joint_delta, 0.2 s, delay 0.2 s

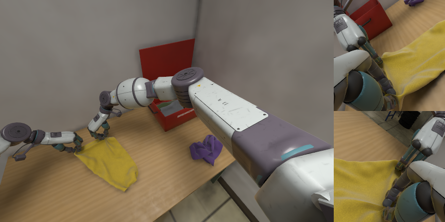R joints 88 0 -110 61 -51 49 107, 631 264 887, 1 1 -100, -41 91 1, 0, tips 23 52 151, 31 70 154, 6 65 152. L joints 38 69 -47 97 103 -53 -60, 563 403 894, 1 -1 -100, -38 92 -2, 0, tips 22 -51 152, 29 -70 154, 6 -63 152. Torso joints 563. Base. Head -12 45. Camera 114 -17 1546, 69 -15 -71, -21 -98 0

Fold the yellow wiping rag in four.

R521514497534500486531500t502523490i499483493m501497499 L504508502512499496517500t502476489i500519492m500505498 B500500500
